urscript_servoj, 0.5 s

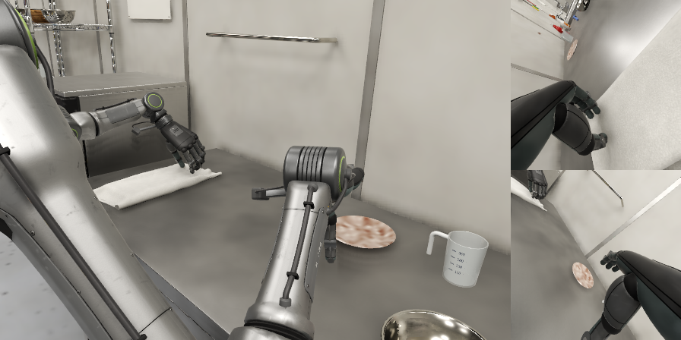R joints 9 39 125 43 -65 -9, 598 -344 182, 42 0 -91, 77 54 36, 114, tips 18 -34 136, 25 145 134, 5 144 136, -15 145 131, -34 139 110. L joints 38 31 59 63 -78 -96, 768 408 47, 36 10 -93, -14 99 5, 42, tips 17 -26 148, 25 -86 149, 5 -85 149, -15 -86 145, -33 -89 130. Torso joints 842. Camera 16 -733 530, 65 68 -34, 73 -68 2
servoj([0.1517, 0.6877, 2.1874, 0.7474, -1.1300, -0.1545]) # right
rq_move(0) # right
set_thumb([0.018, -0.034, 0.136]) # right
set_index([0.025, 0.145, 0.134]) # right
set_middle([0.005, 0.144, 0.136]) # right
set_ring([-0.015, 0.145, 0.131]) # right
set_little([-0.034, 0.139, 0.110]) # right
servoj([0.6572, 0.5495, 1.0211, 1.0958, -1.3628, -1.6748]) # left
rq_move(162) # left
set_thumb([0.017, -0.026, 0.148]) # left
set_index([0.025, -0.086, 0.149]) # left
set_middle([0.005, -0.085, 0.149]) # left
set_ring([-0.015, -0.086, 0.145]) # left
set_little([-0.033, -0.089, 0.130]) # left
set_torso([0.842])

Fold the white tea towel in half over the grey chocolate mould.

set_thumb([0.018, -0.034, 0.135]) # right
set_ring([-0.015, 0.146, 0.131]) # right
set_little([-0.035, 0.141, 0.108]) # right
servoj([0.6662, 0.5941, 1.0157, 1.1137, -1.3253, -1.4857]) # left
rq_move(152) # left
set_thumb([0.017, -0.024, 0.148]) # left
set_index([0.025, -0.088, 0.149]) # left
set_middle([0.005, -0.088, 0.149]) # left
set_ring([-0.015, -0.088, 0.145]) # left
set_little([-0.033, -0.090, 0.130]) # left
